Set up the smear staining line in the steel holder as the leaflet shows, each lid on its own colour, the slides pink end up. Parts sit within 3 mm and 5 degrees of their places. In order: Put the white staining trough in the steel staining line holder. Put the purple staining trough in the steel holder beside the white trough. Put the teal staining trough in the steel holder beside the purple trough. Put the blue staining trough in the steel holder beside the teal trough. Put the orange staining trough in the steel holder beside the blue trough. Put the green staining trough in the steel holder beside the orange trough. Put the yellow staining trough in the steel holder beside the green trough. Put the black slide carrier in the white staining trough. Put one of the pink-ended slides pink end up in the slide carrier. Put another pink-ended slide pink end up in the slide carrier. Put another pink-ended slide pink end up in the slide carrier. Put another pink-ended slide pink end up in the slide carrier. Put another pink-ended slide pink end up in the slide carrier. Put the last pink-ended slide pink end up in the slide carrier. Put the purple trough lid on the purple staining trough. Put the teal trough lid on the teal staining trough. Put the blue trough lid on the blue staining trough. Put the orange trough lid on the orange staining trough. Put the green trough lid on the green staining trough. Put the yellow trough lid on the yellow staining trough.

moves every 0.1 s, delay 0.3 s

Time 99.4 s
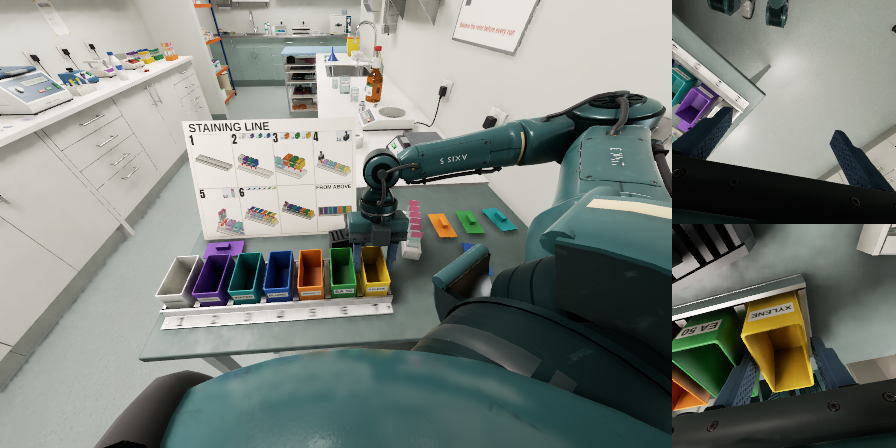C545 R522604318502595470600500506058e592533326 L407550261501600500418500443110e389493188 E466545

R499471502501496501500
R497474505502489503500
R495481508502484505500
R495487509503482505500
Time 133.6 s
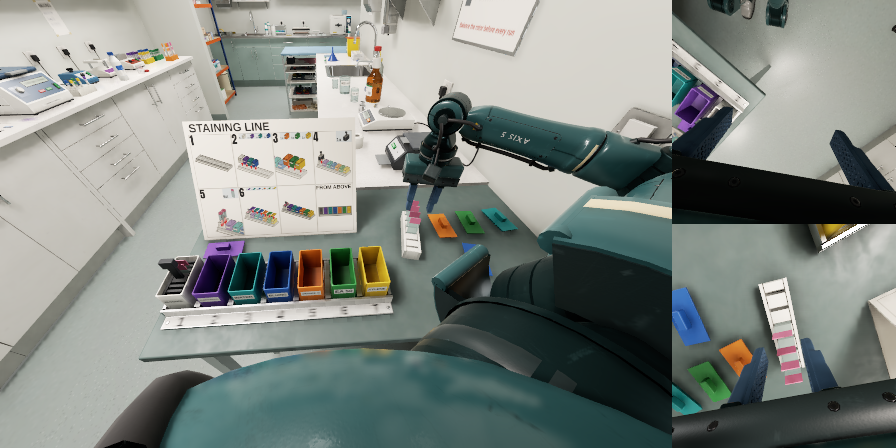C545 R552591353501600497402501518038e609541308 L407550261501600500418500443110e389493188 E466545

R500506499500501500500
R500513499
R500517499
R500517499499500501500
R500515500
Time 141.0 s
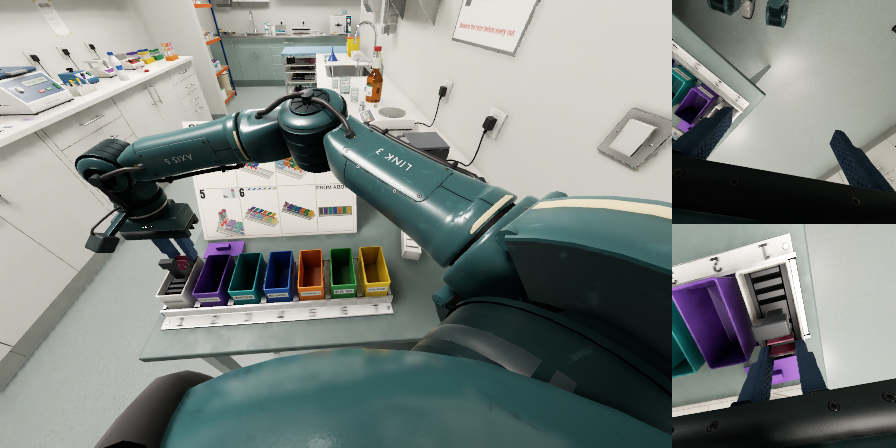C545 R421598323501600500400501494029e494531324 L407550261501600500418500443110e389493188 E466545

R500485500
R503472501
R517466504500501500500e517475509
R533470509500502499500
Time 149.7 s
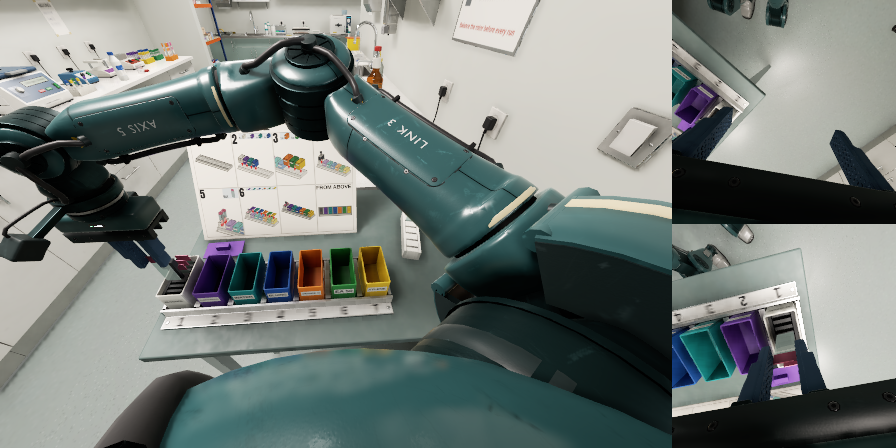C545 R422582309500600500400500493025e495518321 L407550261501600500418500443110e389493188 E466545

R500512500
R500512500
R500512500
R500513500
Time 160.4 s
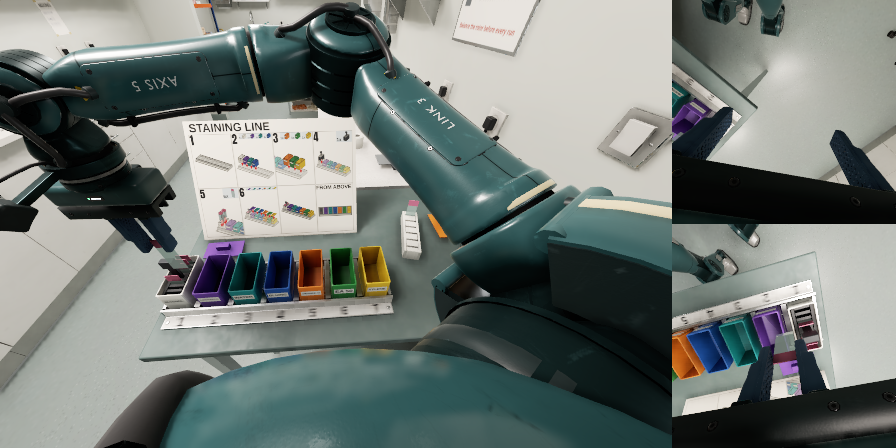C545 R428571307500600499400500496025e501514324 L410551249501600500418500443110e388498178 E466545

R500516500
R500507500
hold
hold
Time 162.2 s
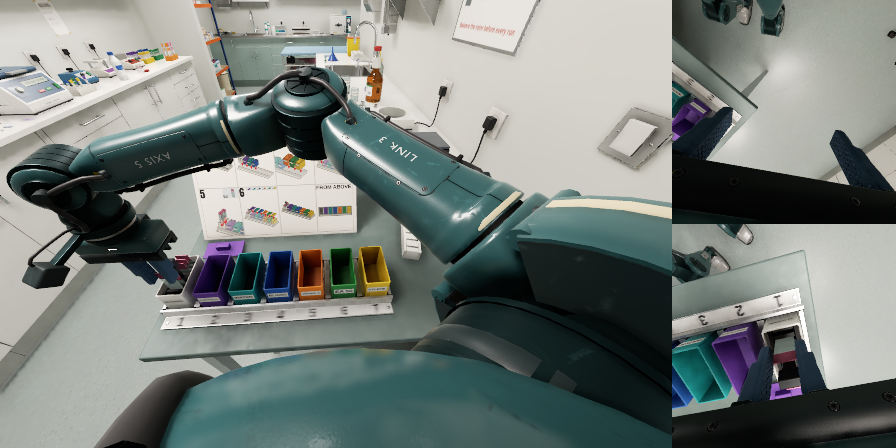C545 R422592306501600500400501495025e493525322 L410551249501600500418500443110e388498178 E466545

R500507500
hold
hold
R500500500500500500513
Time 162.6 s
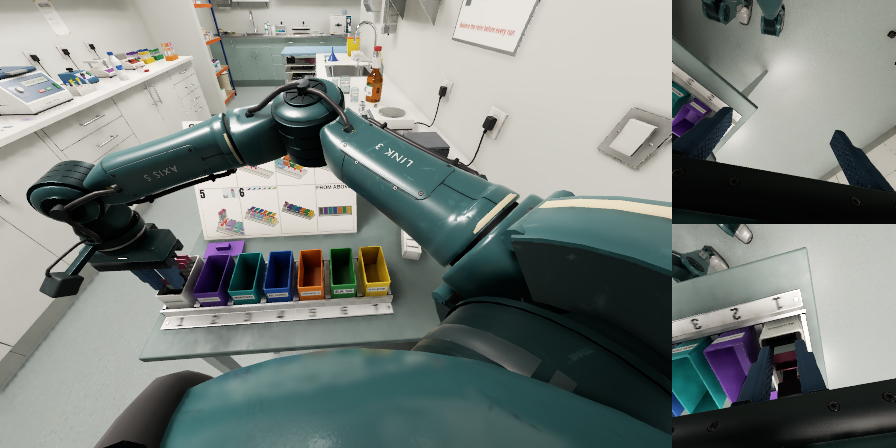C545 R422597306501600500400501495025e493528322 L410551249501600500418500443110e388498178 E466545

hold
hold
hold
R500497500
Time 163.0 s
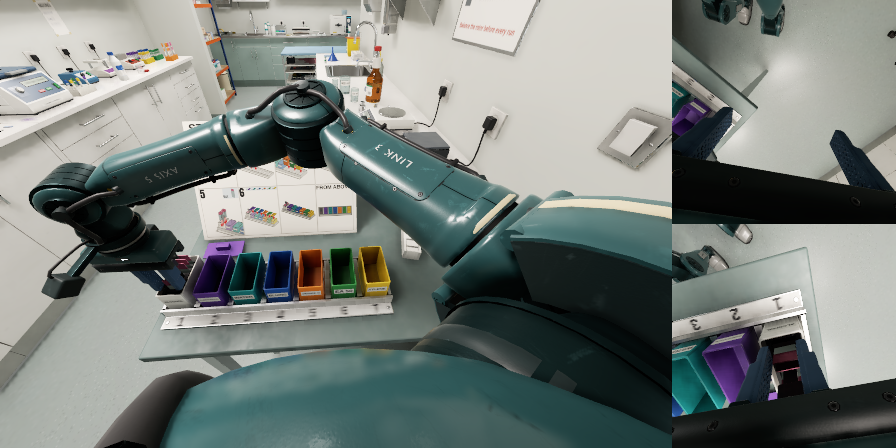C545 R422598306501600500400501495032e493528322 L410551249501600500418500443110e388498178 E466545

R500485500
R502470501
R510458503
R520456506500501500500e521472509
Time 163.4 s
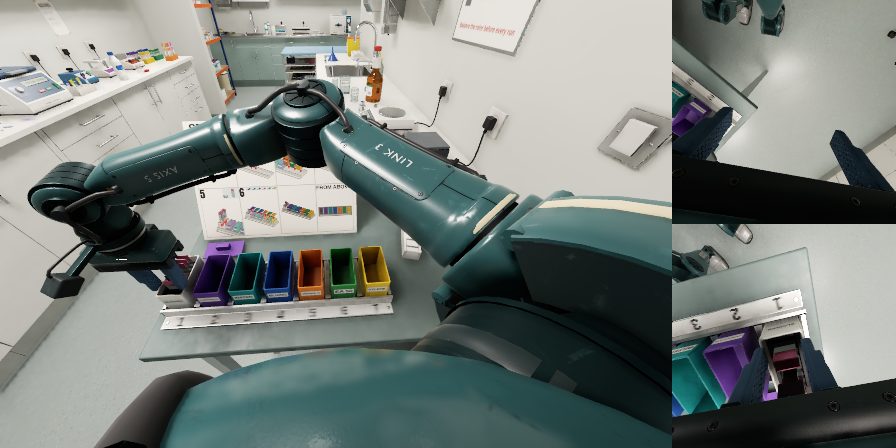C545 R422597306501600500400501495038e493528322 L410551249501600500418500443110e388498178 E466545

R535470511500502500500e533476517
R548487515500502500500e543485524
R555499518499503499500e550493526
R557503519499503499500
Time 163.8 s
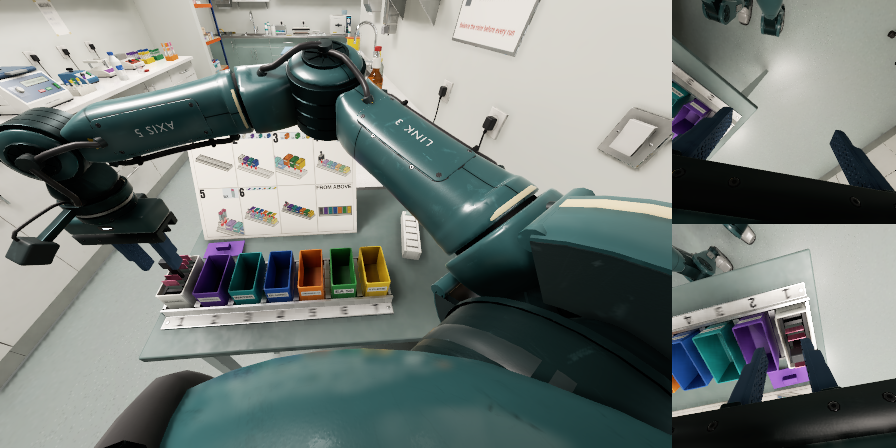C545 R428580308500600501400500496038e498519324 L410551249501600500418500443110e388498178 E466545

R556505518499503499500
R556505518
R555504519499503499500
R556504520e557502507
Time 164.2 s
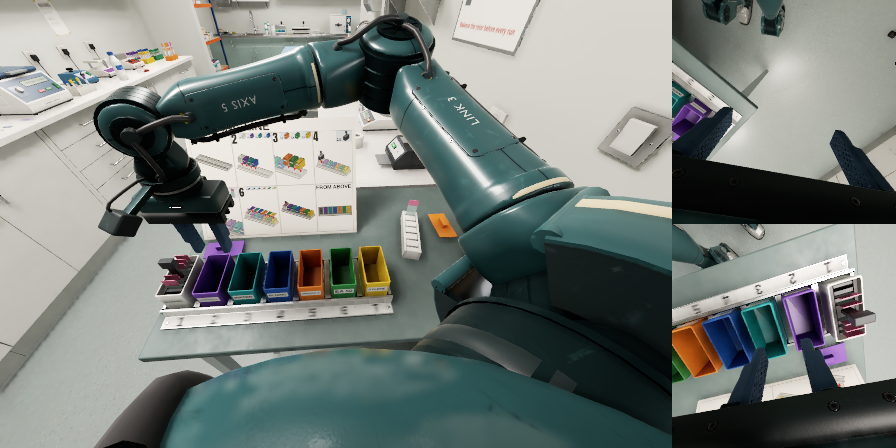C545 R450579315500600500400500499038e518515334 L410551249501600500418501443110e388498178 E466545

R555505521500503500500
R555505522500503500500
R554504524499503499500
R553504525499503499500
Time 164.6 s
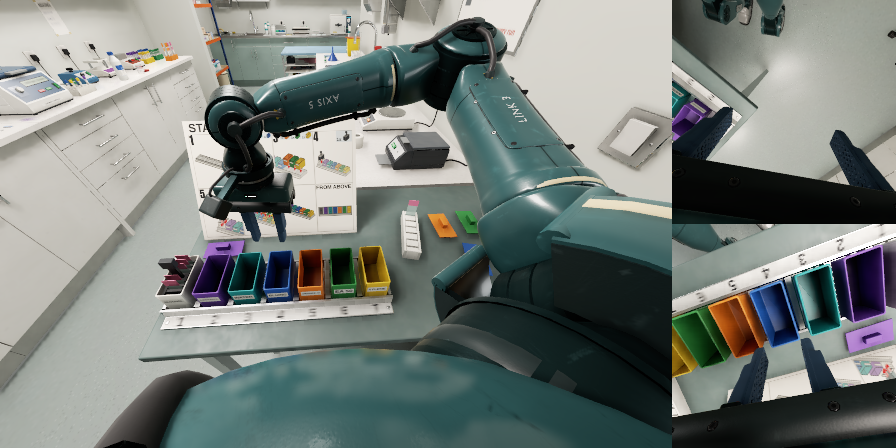C545 R473581322500600499400500503038e542516339 L410551249501600500418501443110e388498178 E466545

R553504526500503499500
R553504527500502499500e552513482
R551503528500502499500
R551504530500503499500
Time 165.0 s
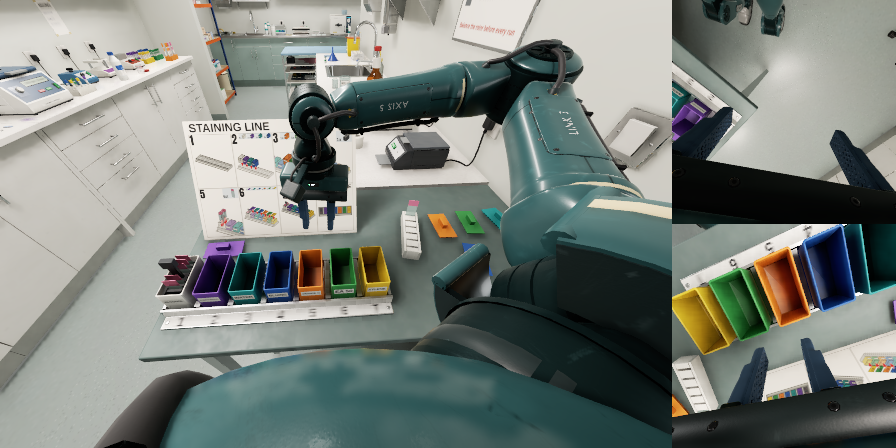C545 R495583332500600498400500507038e567521337 L410551249501600500418501443110e388498178 E466545

R550504530500503499500
R550504531500503499500
R549503533500503500500
R549504533500503500500
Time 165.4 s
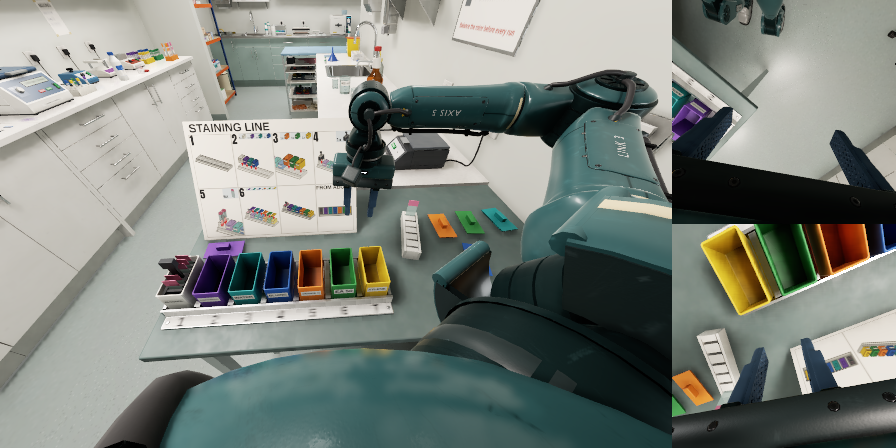C545 R517584343500600498401500511038e587528329 L410551249501600500418501443110e388498178 E466545

R547504532500503499500
R546504530500503499500
R540505526
R533508522500502499500
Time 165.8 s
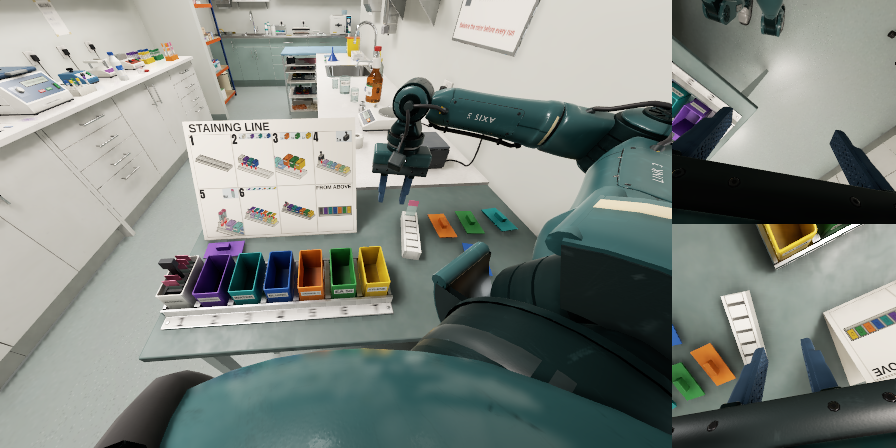C545 R537586356500600497401500515038e600535320 L410551249501600500418500443110e388498178 E466545

R522510516
R513511510
R506507505
R502503501
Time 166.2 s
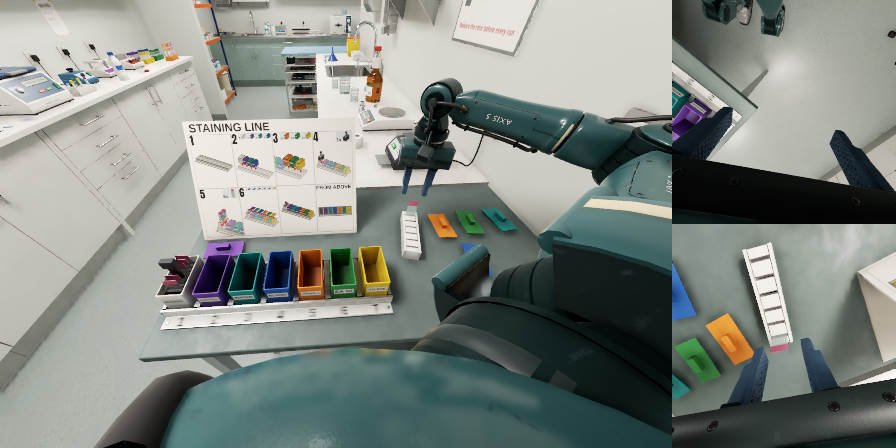C545 R553589366500600496402501518038e604538315 L410551249501600500418500443110e388498178 E466545

hold
hold
R499507500
R499513499
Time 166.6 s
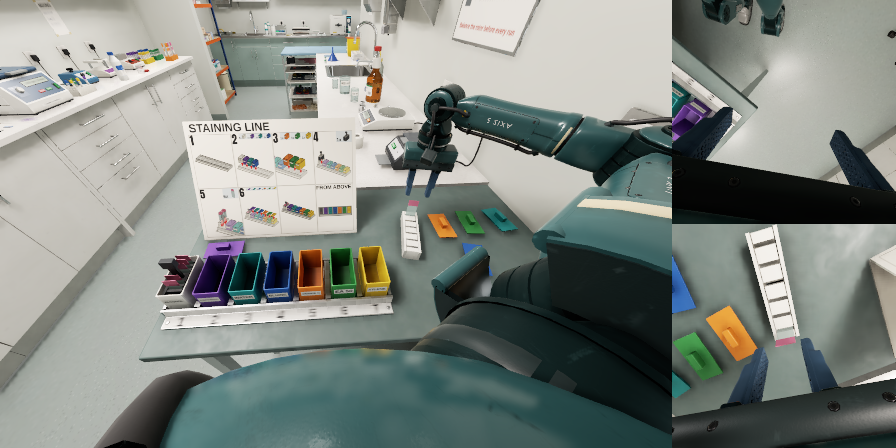C545 R556591368501600496402501518038e605538314 L410551249501600500418500443110e388498178 E466545

R500517499
R500517500
R500515500
R499511500
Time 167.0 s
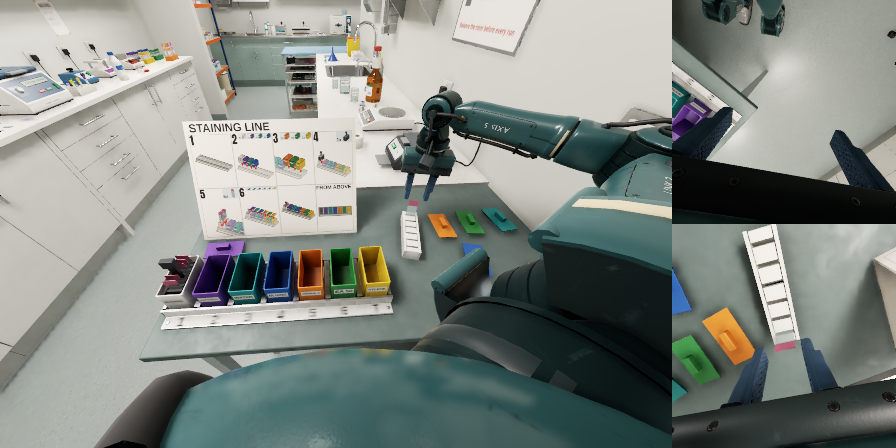C545 R555595368501600496402502518038e605538314 L410551249501600500418500443110e388498178 E466545

R500506500
hold
R500500500
hold
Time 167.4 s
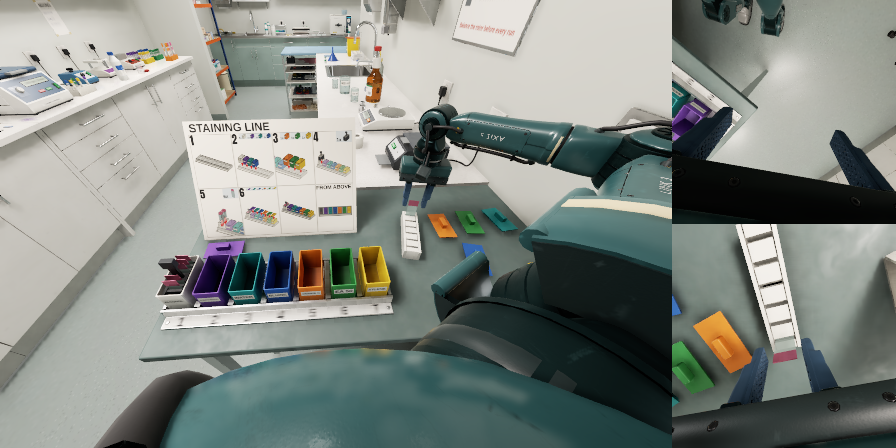C545 R555600368501600496402502518038e605539315 L410551249501600500418500443110e388498178 E466545

R500500500500500500484
hold
hold
hold
R500497500
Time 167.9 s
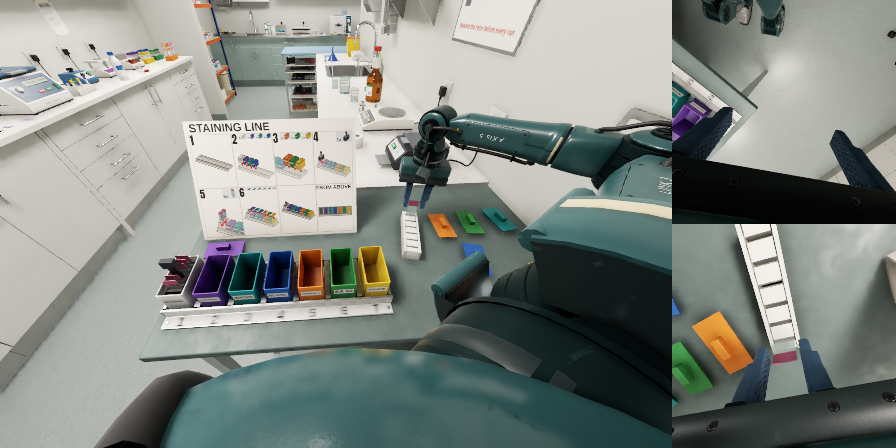C545 R555601368501600496402501518029e605539315 L410551249501600500418500443110e388498178 E466545

R500485500
R498472499
R487465491
R475467482500499500500
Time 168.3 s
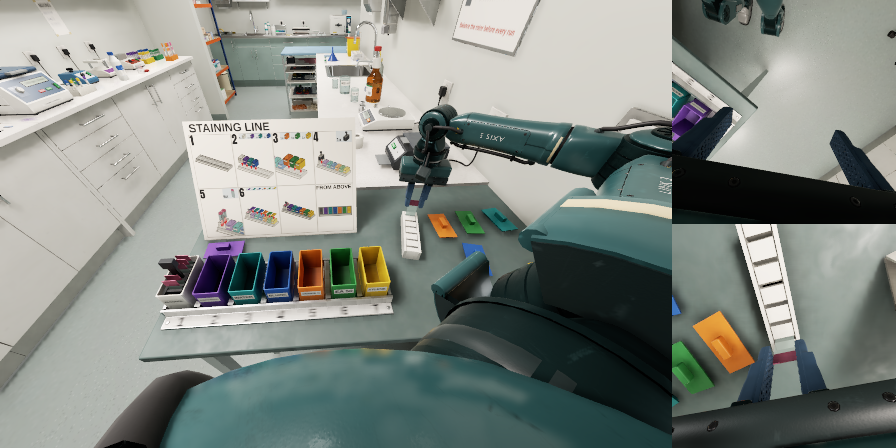C545 R555600368501600496402502518025e605539315 L410551249501600500418500443110e388498178 E466545

R463476475500498500500
R457486471500497500500e489489512 Le500500499
R453492468
R453492469500498501500
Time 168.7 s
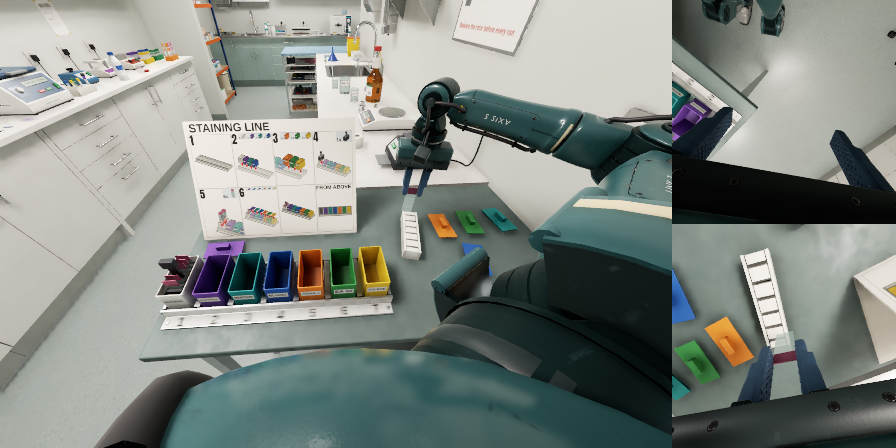C545 R548586363501600497402501518025e604538315 L410551249501600500418500443110e388498178 E466545

R453494468499497501500
R453493469499497501500
R452493469500497500500e468482522
R451493469500497500500e464477521
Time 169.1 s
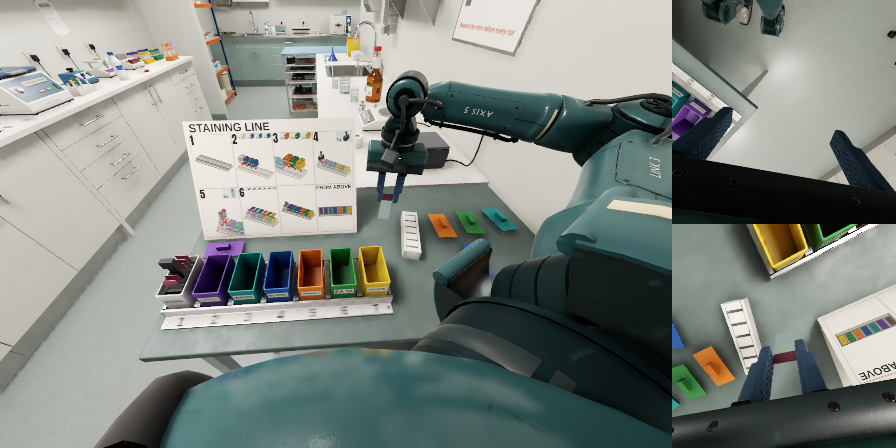C545 R529582351501600498401501514025e598533321 L410551249501600500418500443110e388498178 E466545

R451493470500497501500
R451493472500498501500
R450493474500497501500
R450493475
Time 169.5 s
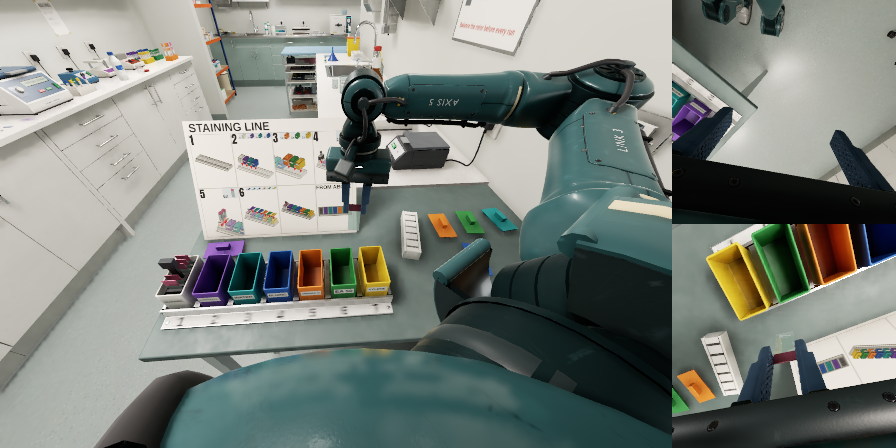C545 R509579338501600498400501510025e585525330 L410551249501600500418500443110e388498178 E466545

R449492476500497501500e447483509
R449493476500497501500e445484505
R449493478500497501500e445486501
R448493478500497500500
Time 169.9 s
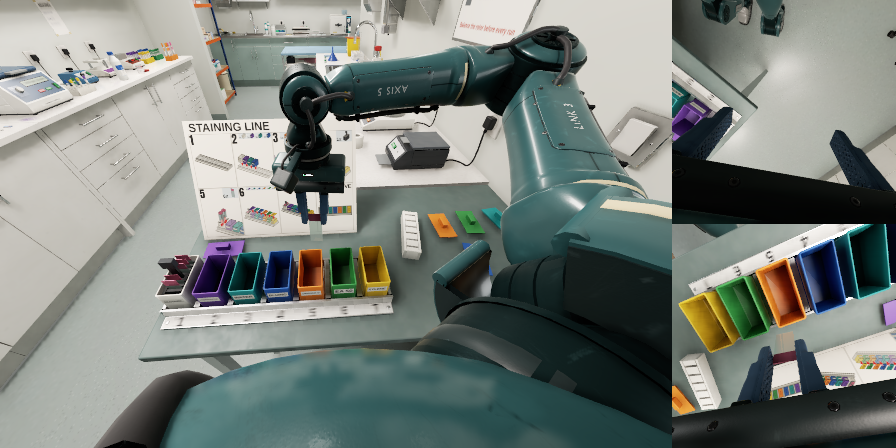C545 R488576327500600498400501506025e565518337 L410551249500600500418500443110e388498178 E466545

R447493480500497501500
R447493481500498501500
R447493482501498501500
R447492482501497501500e449496482
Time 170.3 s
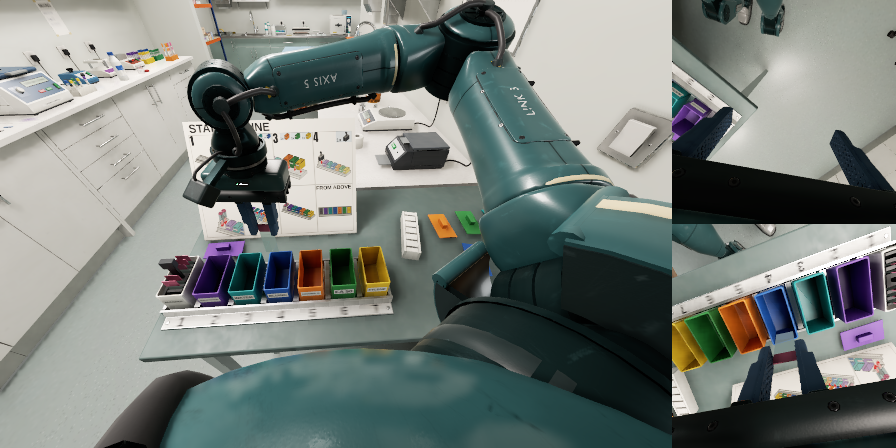C545 R467574318501600499400501502025e541512338 L410551249501600500418500443110e388498178 E466545

R446493482501497501500e449497478
R448494483500497501500e451500475
R449500484500497501500
R453508486501498501500
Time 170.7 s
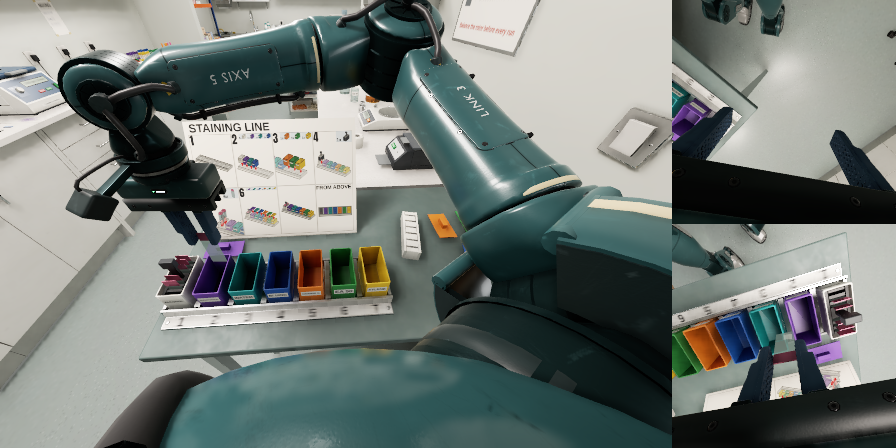C545 R444571311500600499400500498025e518511333 L410551249501600500418500443110e388498178 E466545

R468519491501498501500
R483527496
R494527501
R499521501
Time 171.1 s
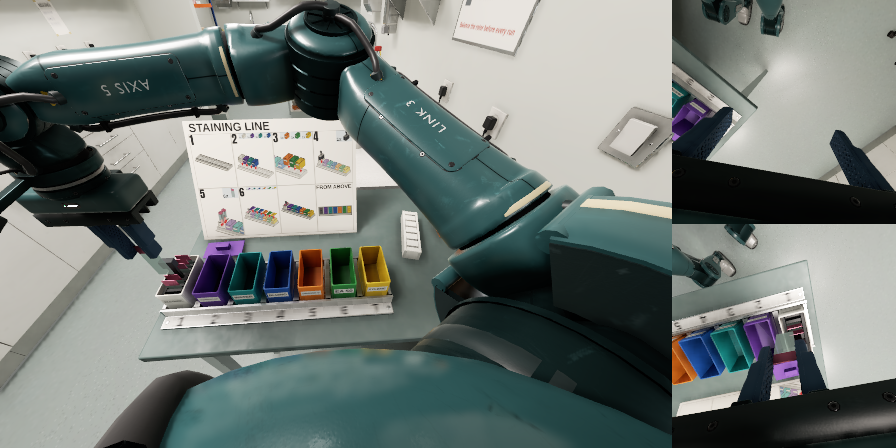C545 R424572304500600500400500495025e499512322 L410551249501600500418500443110e388498178 E466545

R500511501
hold
hold
hold
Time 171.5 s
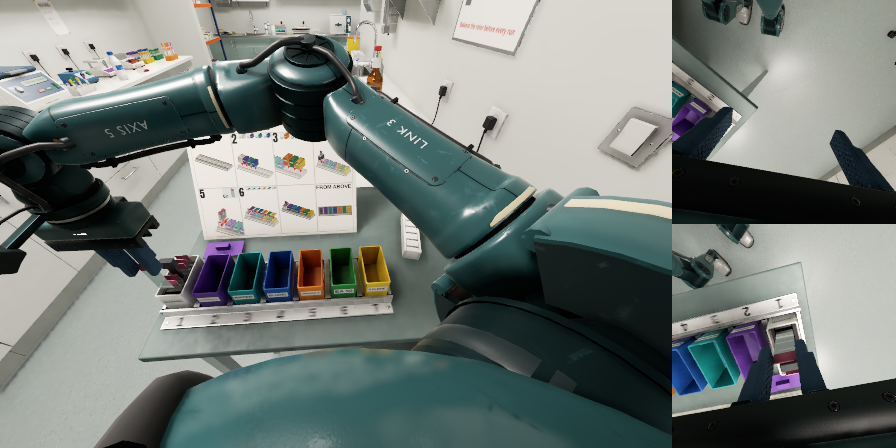C545 R422581303500600500400500494025e494518320 L410551249501600500418500443110e388498178 E466545

hold
R501506500500500499500
R501511499501500498500
R501513499
R500513500
R500513501
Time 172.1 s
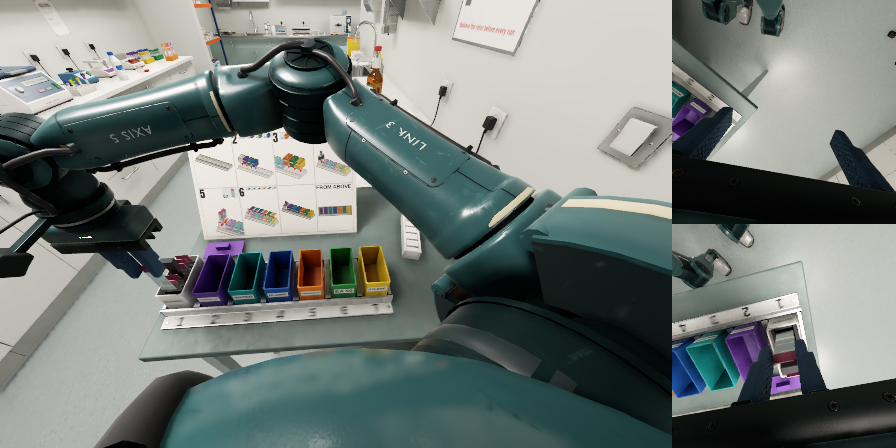C545 R422583304500600500400500494025e494519321 L410551249501600500418500443110e388498178 E466545

R500513500
R500513500
R500513500
R500513500
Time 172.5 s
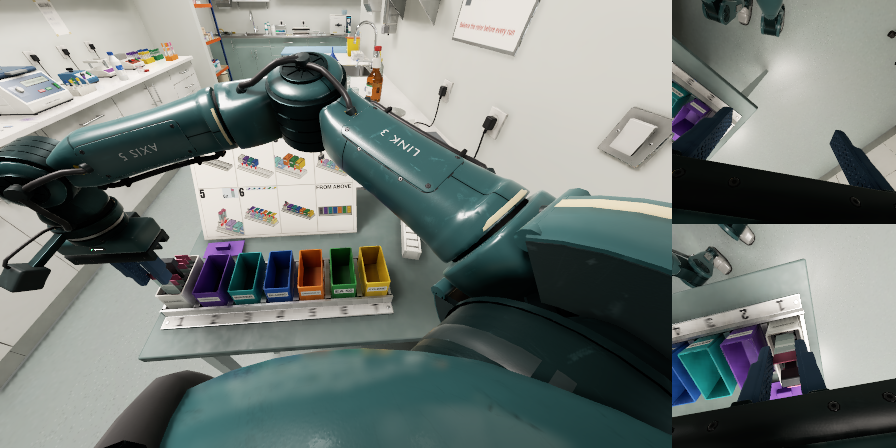C545 R422589304501600501400501494025e493522321 L410551249501600500418500443110e388498178 E466545

R500513500
R500512499
R500510500
R500507500
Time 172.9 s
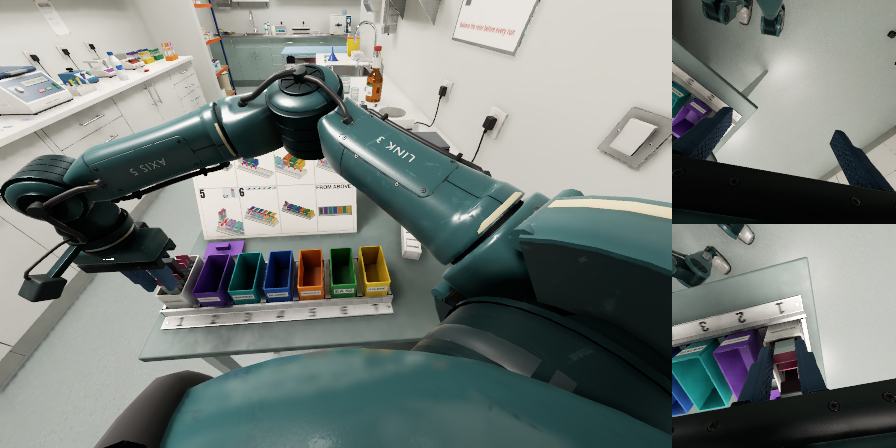C545 R422594304501600501400501494025e492524321 L410551249501600500418500443110e388498178 E466545

hold
hold
R500501500500500500513
hold
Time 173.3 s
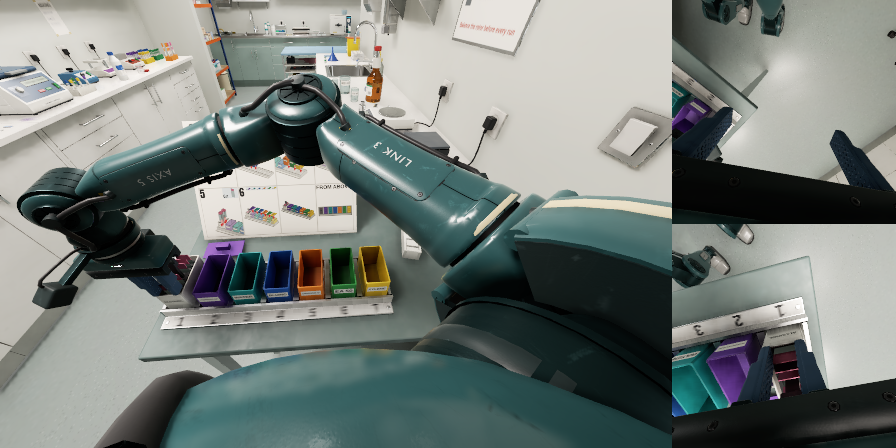C545 R422598303501600501400501494025e492526321 L410551249501600500418500443110e388498178 E466545

hold
hold
R500492500
R500479500
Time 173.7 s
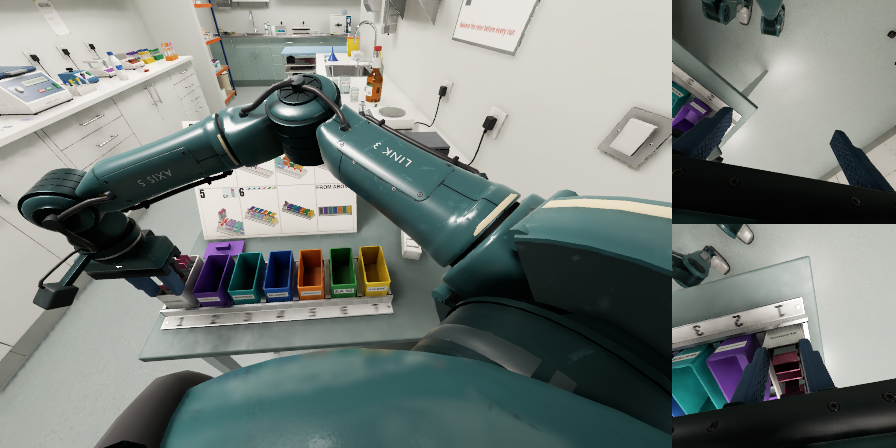C545 R422598303501600501400501494038e492527321 L410551249501600500418500443110e388498178 E466545

R500467502500502500500
R501461505500506500500
R502467511500511500500
R503481515500515500500e505487501
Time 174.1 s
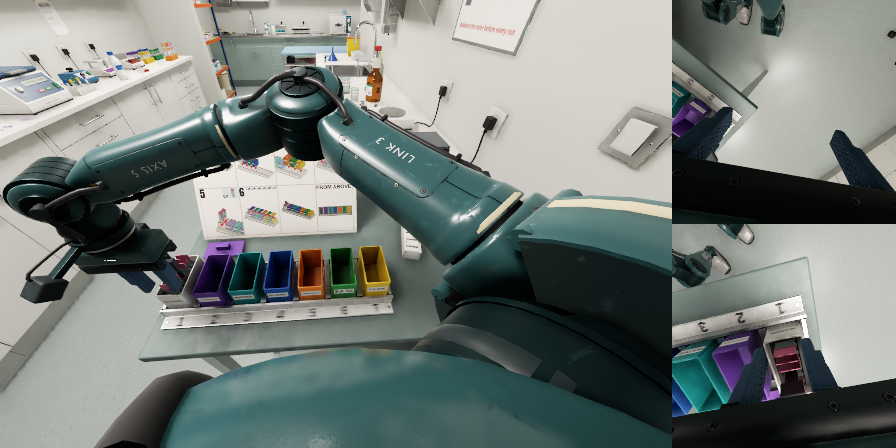C545 R422592303501600501400501494038e492525321 L410551249501600500418500443110e388498178 E466545

R503495518500518500500
R503501518500519500500
R503504518500519500500
R503505518500519500500
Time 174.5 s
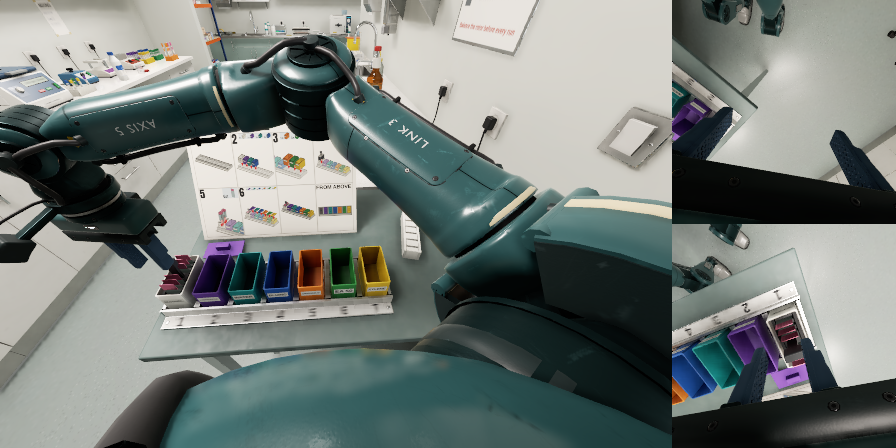C545 R423581308501600501401501511038e495518321 L410551249501600500418500443110e388498178 E466545

R503506518500519501500
R504507518500519501500
R504508518500518500500
R503507517500518500500
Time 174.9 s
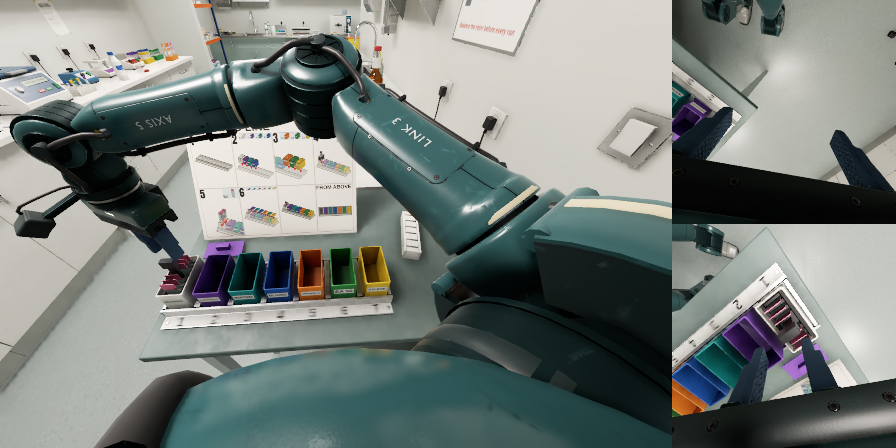C545 R424583316501600501408501538038e497518323 L410551249501600500418500443110e388498178 E466545

R503507517500519500500
R503507518500519500500
R503507518500518501500
R503507518500519501500
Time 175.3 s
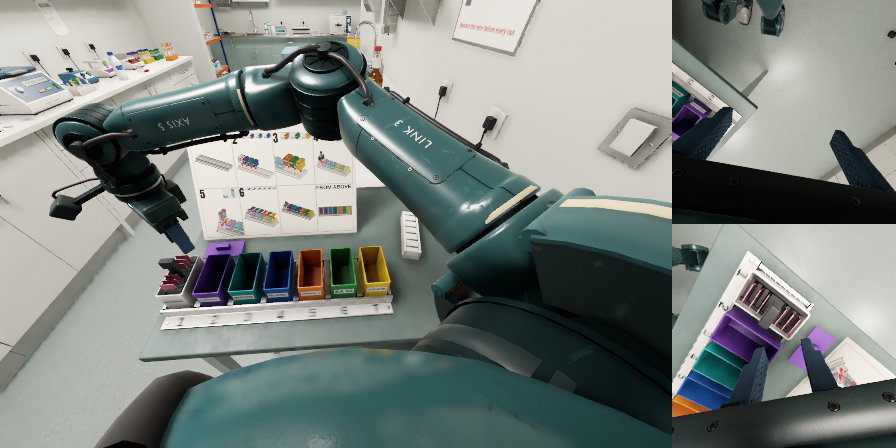C545 R426586323501600500421500561038e499520325 L410551249501600500418500443110e388498178 E466545

R503507518500518500500
R503508518500519500500
R503509518500519500500
R504509518500519500500
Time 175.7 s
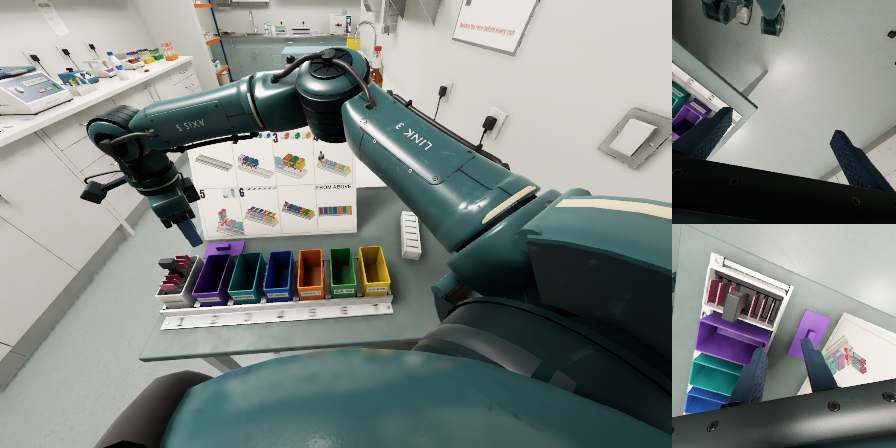C545 R427589330500600500441500580038e500521327 L410551249501600500418500443110e388498178 E466545

R504511518500518500500
R503513517500517501500
R502515515500516501500
R502517513500514500500
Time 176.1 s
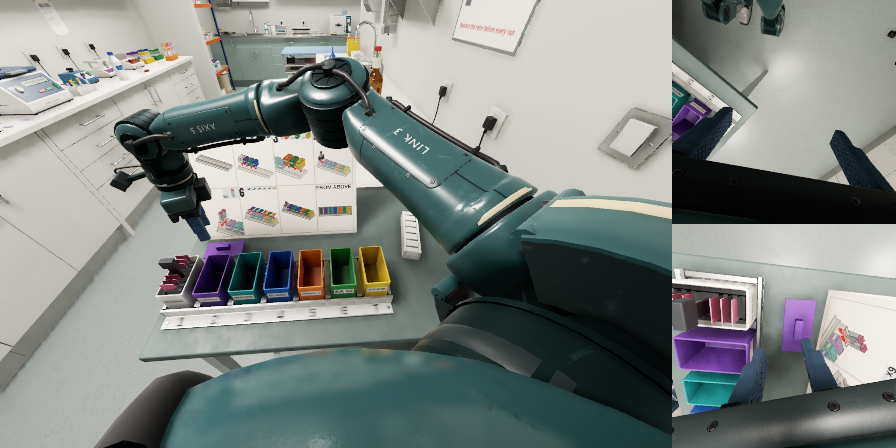C545 R429593338501600500464500593038e501524328 L410551249501600500418500443110e388498178 E466545

R502519509500510500500
R501518506500506500500
R500513504
R500506501501501500500
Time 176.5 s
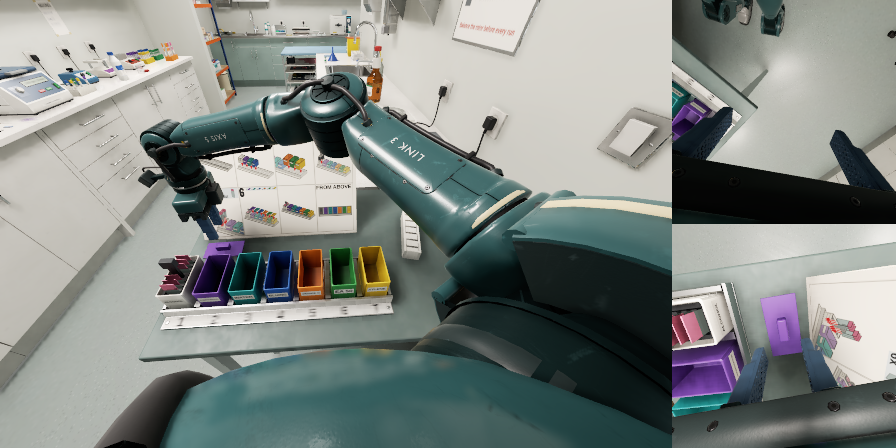C545 R430600344500600500485500599038e501528329 L410551249501600500418500443110e388498178 E466545

hold
R500500500
hold
hold
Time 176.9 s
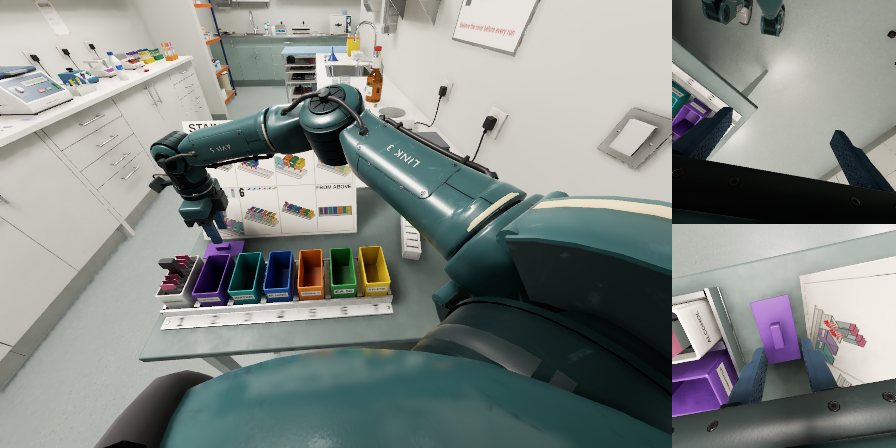C545 R430604345500600500489500599038e501531329 L410551249501600500418500443110e388498178 E466545

R499507497499500500494
R498515495e498506498
R498520495499501501500e496506498
R498519497e495507498
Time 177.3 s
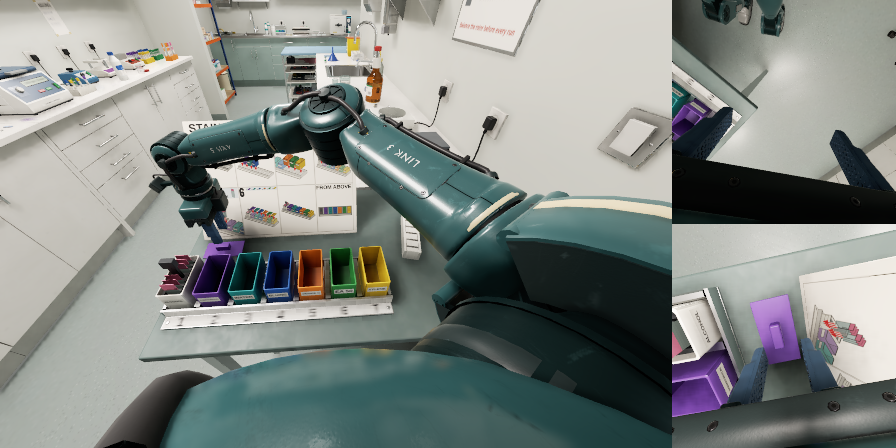C545 R430604345500600500489500599038e501531329 L410551249501600500418500443110e388498178 E466545

R499517498e498509499
R499514499e498509499
R500508500
R500503500
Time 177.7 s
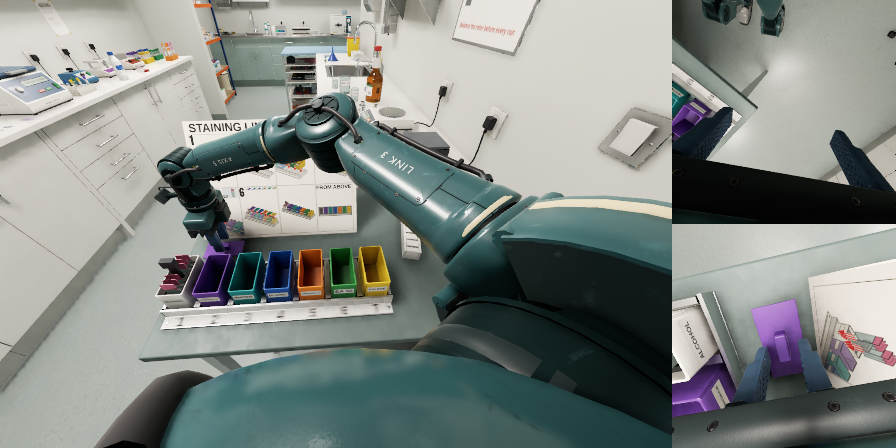C545 R429612343500600499490501600032e499534328 L410551249501600500418500443110e388498178 E466545

hold
hold
R500500500500500500477
hold
hold
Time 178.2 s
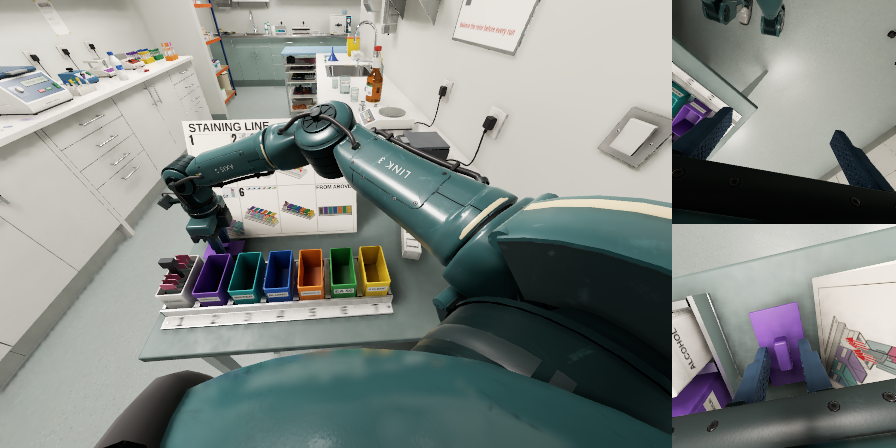C545 R429615343499600499490501600032e499536328 L410551249501600500418500443110e388498178 E466545

hold
hold
hold
R500492500
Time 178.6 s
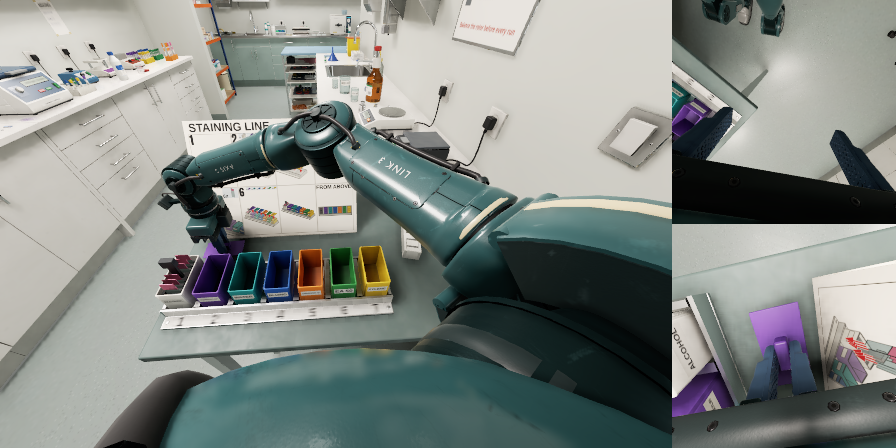C545 R429615343499600499490501600014e499536328 L410551249501600500418500443110e388498178 E466545

R500478500
R501463499500499500500
R502453498500497499500
R505455496500492499500
R509467493500486500500
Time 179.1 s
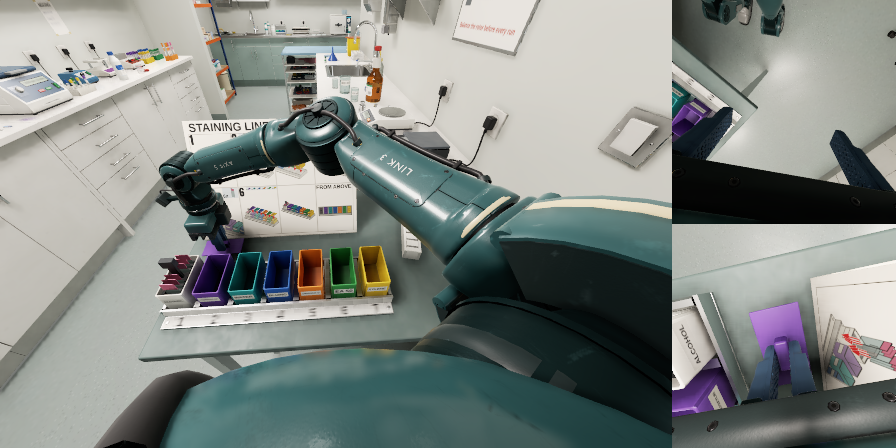C545 R429611343499600499490501600013e499534328 L410551249501600500418500443110e388498178 E466545

R512482491500482500500
R513490490500481500500
R512494490500481499500
R512496490500481499500
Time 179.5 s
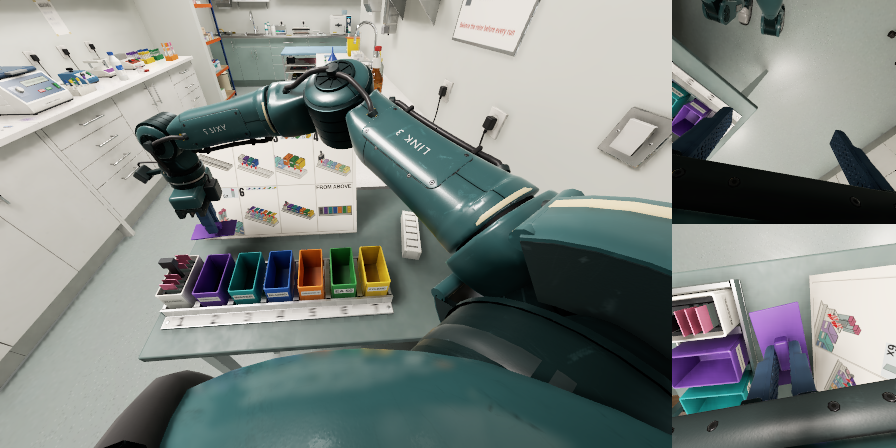C545 R431594341500600500479500598013e504524329 L410551249501600500418500443110e388498178 E466545

R511497490500481500500
R511497490500481500500
R509497490500481500500
R507498488500481500500
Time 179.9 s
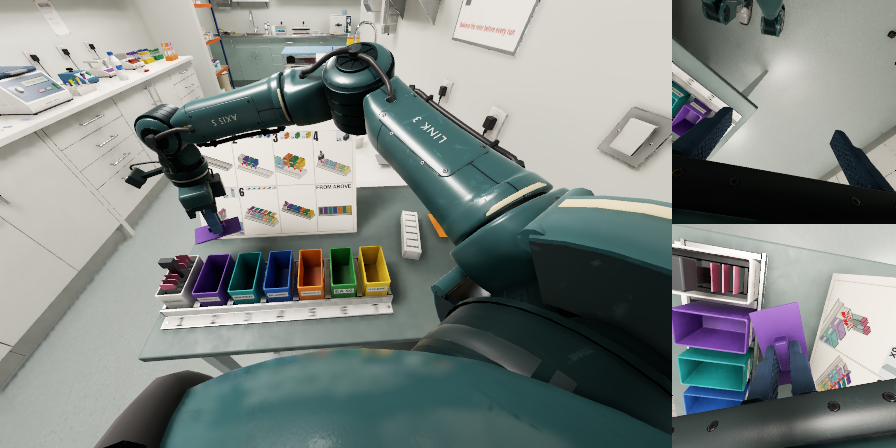C545 R436591337500600500453500588013e509520332 L410551249501600500418500443110e388498178 E466545

R506498487500481500500
R504497487500481499500
R503497488500481499500e500495499
R501498487500481500500
